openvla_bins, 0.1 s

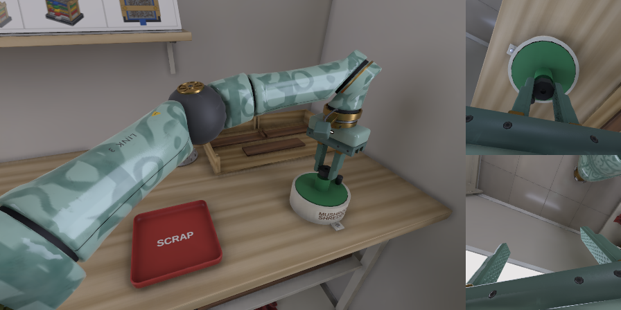R 525 352 -195, 0 84 54, -80 -32 50, 110. L 216 34 515, 0 84 54, -55 -45 70, 29. Base. Head 37 33. Camera 1298, 0 -84 -54

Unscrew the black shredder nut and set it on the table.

128 128 128 128 128 128 255 128 129 128 128 161 149 101 128 128 128 128 128
